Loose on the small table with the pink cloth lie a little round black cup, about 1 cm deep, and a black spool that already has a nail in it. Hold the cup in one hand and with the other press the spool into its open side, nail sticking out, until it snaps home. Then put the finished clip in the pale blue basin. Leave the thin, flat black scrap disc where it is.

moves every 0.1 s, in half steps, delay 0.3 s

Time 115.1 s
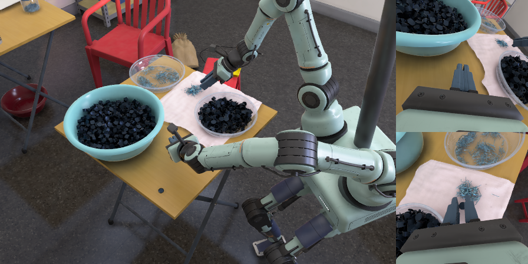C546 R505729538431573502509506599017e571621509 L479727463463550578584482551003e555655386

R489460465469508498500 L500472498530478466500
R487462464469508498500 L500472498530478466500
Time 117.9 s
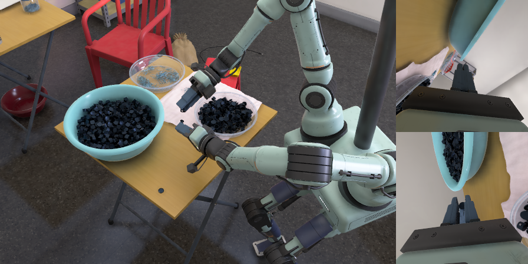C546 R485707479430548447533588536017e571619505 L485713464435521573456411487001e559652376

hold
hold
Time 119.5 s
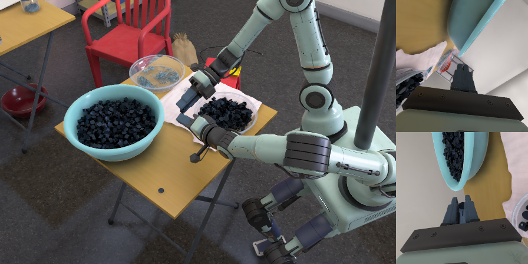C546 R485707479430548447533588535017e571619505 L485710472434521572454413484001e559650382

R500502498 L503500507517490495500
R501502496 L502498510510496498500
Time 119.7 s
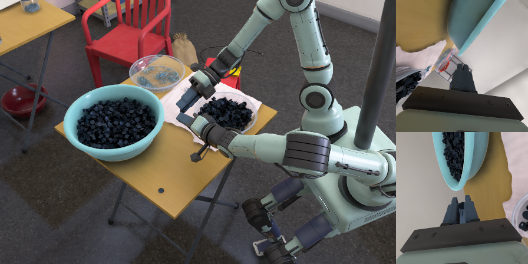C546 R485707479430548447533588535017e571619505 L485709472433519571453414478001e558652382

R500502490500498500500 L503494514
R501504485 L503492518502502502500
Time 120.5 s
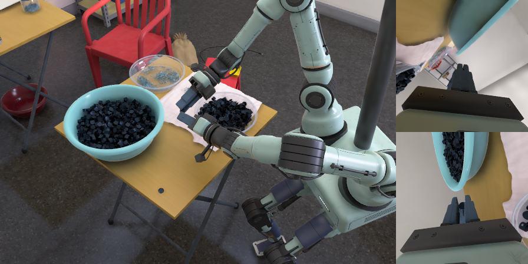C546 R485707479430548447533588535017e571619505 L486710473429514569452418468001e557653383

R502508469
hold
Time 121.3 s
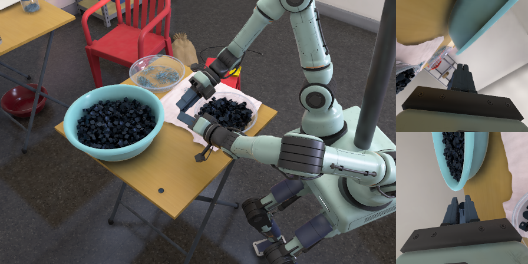C546 R485707479430548447533587536017e571619505 L486710474429514569452418468001e557654383

R502502487498496500500 L505490515500504502500
R501502494500498500500 L502496510500502500500
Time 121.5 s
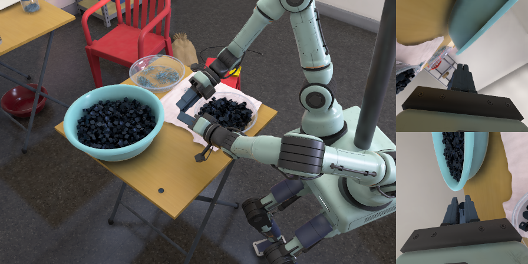C546 R485707479430548447533587536017e571619505 L486710474429514569453418468001e557654383

R500502498500500500500 L501498504
R498500502 L500500500500500500500
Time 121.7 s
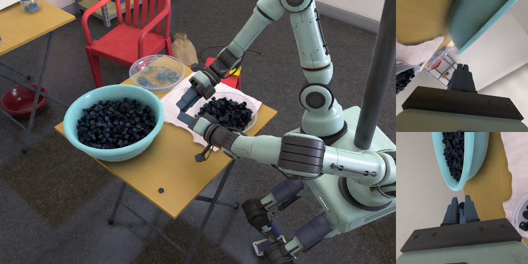C546 R485707479430548447533587536017e571619505 L486710473429514569452418468001e557653383

R498500502500500500500 L498500498
hold
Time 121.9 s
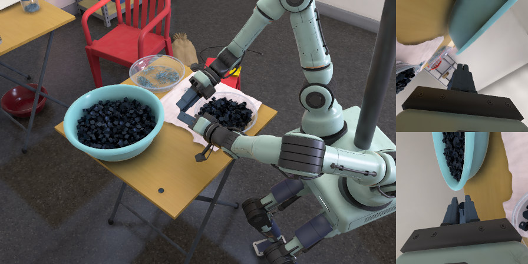C546 R485707479430548447533588536017e571619505 L486710474429514569452418468001e557653383

hold
hold
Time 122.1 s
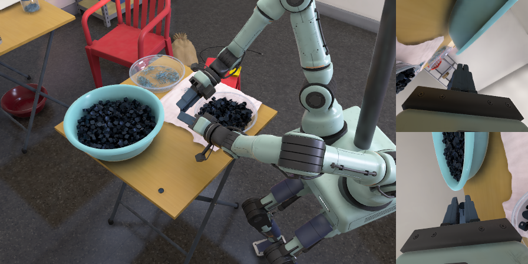C546 R485707479430548447533588536017e571619505 L486710474429514569452418468001e557653383

L500502498500500500523
hold
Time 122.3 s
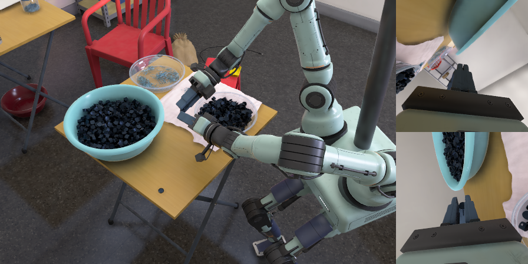C546 R485707479430548447533588536017e571619505 L486710474429514569452418468001e557653383

hold
L502500500
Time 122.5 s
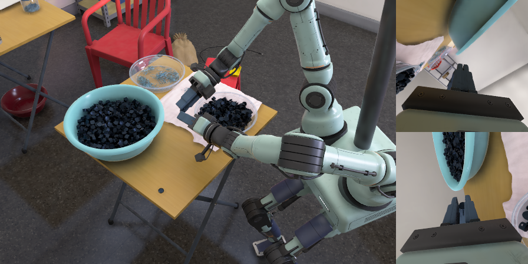C546 R485707479430548447533588536017e571619505 L486710474429514569452418468001e557653383

hold
R498496502 L501500496
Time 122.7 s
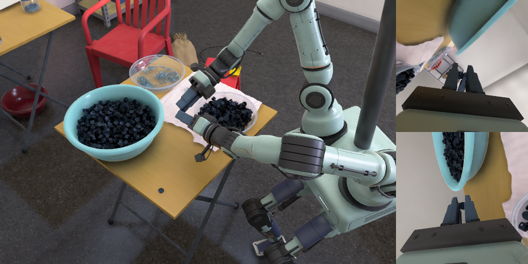C546 R485707479430548447533588536017e571619505 L486710473429514569452418468024e557653383

R497492507502500502500 L498504492
R488484511507496503500 L499506484
R478480512511492506500 L499510476
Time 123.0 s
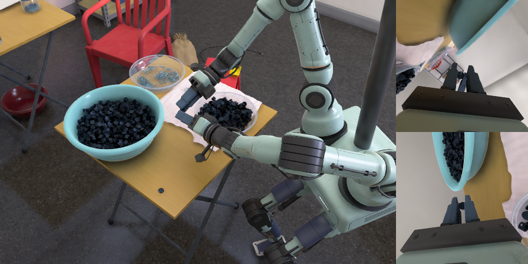C546 R485707479430548447533588536017e571619505 L486710473429514569452418468024e557653383

R462478512520486508500 L501512465
R449478508527480513500 L504510456
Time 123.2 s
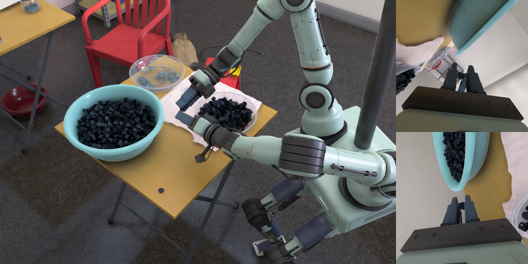C546 R485706480430548447532587537017e572619505 L486710472429514569452418468024e557654382

R438480504532476516500 L509506451
R431480501534474518500 L512502447
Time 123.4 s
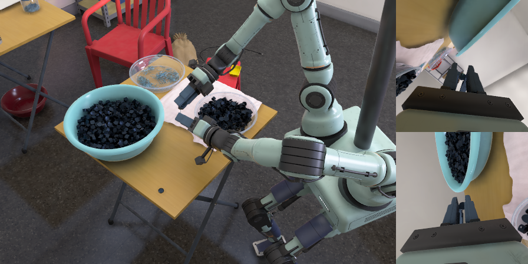C546 R482704481431549447529586541017e572619505 L486711470429514569452418468024e557654381

R429480500536472517500 L517498442
R427480500538472519500 L521494439
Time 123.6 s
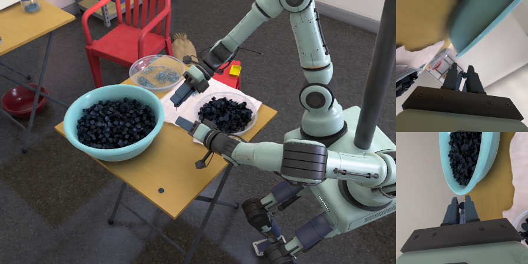C546 R479703482432550447525584548017e571619505 L486712467429514569452418468024e557654379

R425482500538472519500 L523492440
R425482500538472519500 L522492447
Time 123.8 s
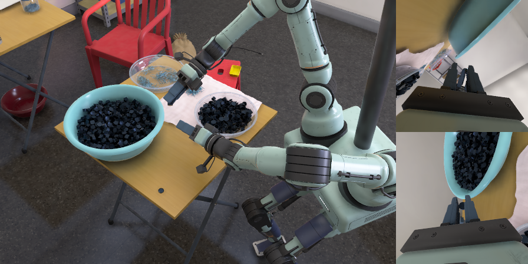C546 R472701482434553446514579560017e567621506 L487712462429514569452418468024e560653374

R423486501536474519500 L519494460
R420490499536474519500 L512496469
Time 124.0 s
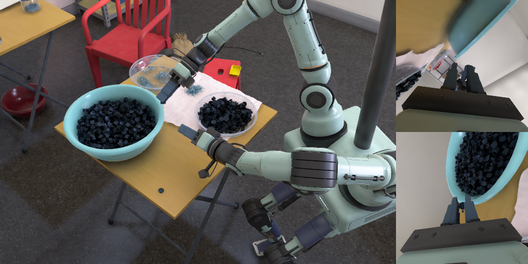C546 R466699482435555447505572569017e564623507 L489711457429514569452418468024e562652371

R418496498536474519500e445538509 L507496482
R414502498538472519500
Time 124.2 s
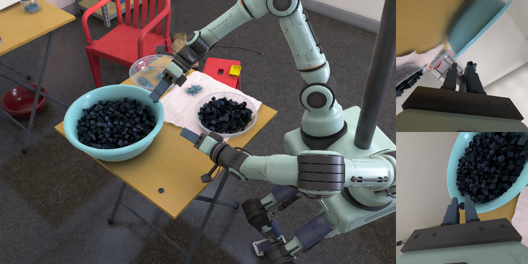C546 R460698482437557448496565576017e560625507 L491710453429514569452418468024e564650368

R412506499538472519500
R411508501538472519500
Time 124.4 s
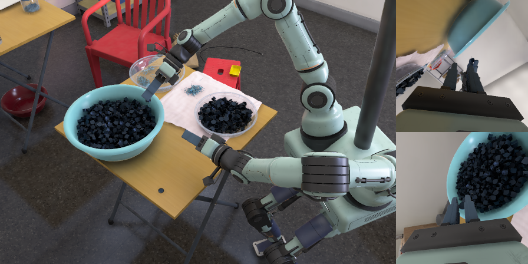C546 R453698481437559449487556582017e556628507 L492710451429514569452418468024e565650367

R412512499536474517500
R416516498536474517500
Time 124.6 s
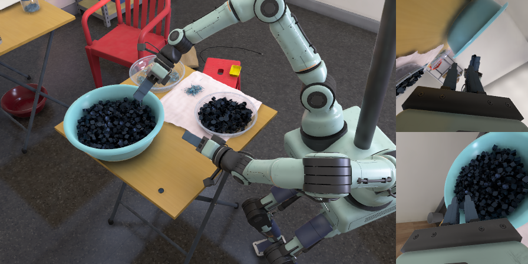C546 R446698481438561450477546586017e551632508 L492710450429514569452418468024e566649367

R426532498534474518500
R440548497534476518500
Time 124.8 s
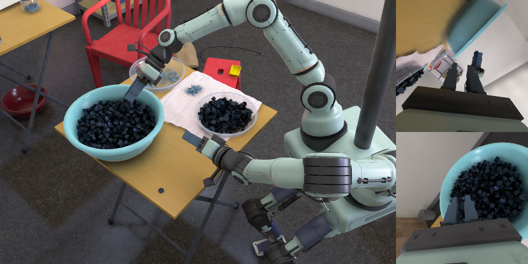C546 R439699481439563452468536588017e545636507 L492710450429514569452418468024e566649367

R459572498532478516500
R477588498527480515500
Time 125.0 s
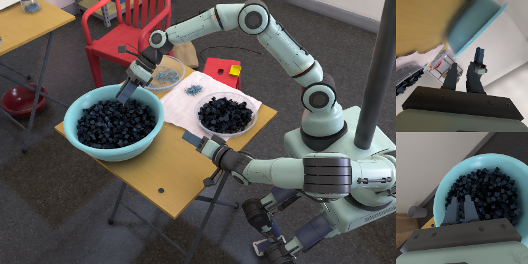C546 R432701481440565454460525588017e540641506 L492710450429514569452418468024e566649367

R489594498523482512500
R498592498518486509500
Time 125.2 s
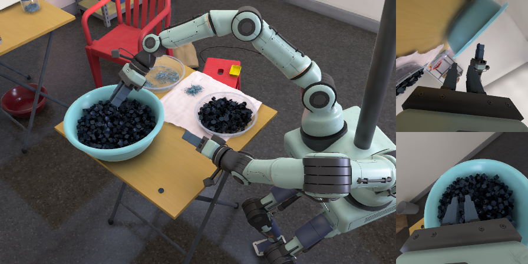C546 R428705481439566456453515587017e536645505 L492710450429514569452418468024e566649367

R500576498513490506500
R502558498509494504500
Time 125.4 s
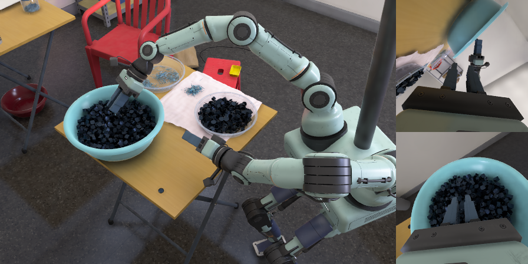C546 R427713481439567458448507585017e534649505 L492710450429514569452418468024e566650367

R502538500
R500520500
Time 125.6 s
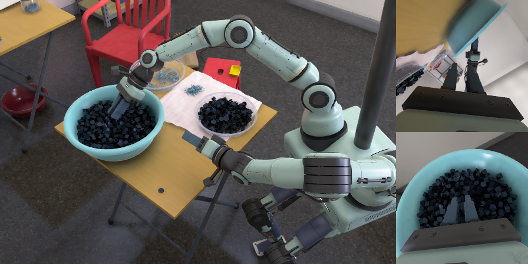C546 R427720481439568458445502584017e532652506 L492710450429514569452418468024e566650367

R500512500
hold
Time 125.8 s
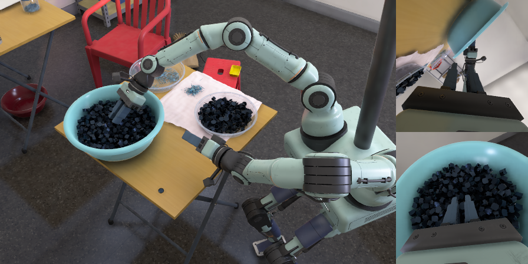C546 R427724480439568459444500583017e531653506 L492710450429514569452418468024e566650367

hold
hold
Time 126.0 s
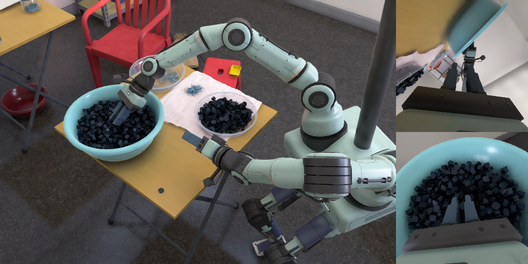C546 R427725481439568459444500583017e531654506 L492710450429514569452418468024e566650367

R500496500
R500492500500500500513
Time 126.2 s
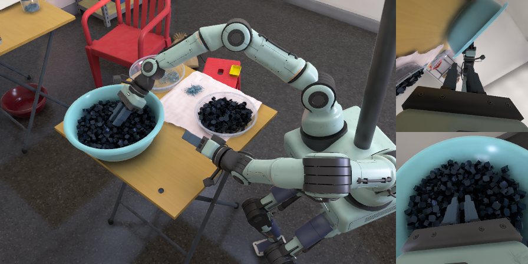C546 R427725481439568459444500583017e531654506 L492710450429514569452418468024e566650367

hold
R500494500
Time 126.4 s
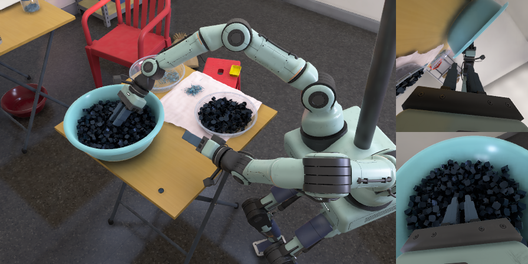C546 R427725481439568459444500583017e531654506 L492710450429514569452418468024e566650367

hold
R500498500
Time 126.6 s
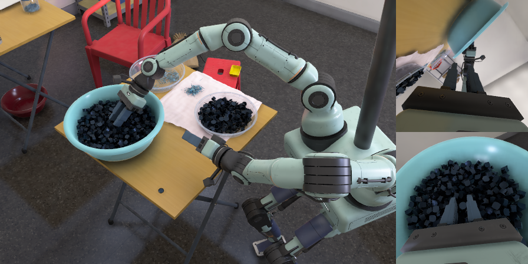C546 R427724481439568459444500583030e531654506 L492710450429514569452418468024e566650367

R502490500
R504478501
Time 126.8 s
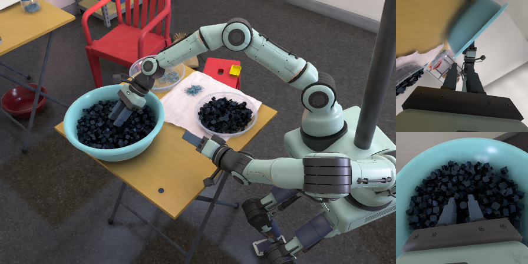C546 R427724481439568459444500583030e531653506 L492710450429514569452418468024e566650367

R507456505
R510436508
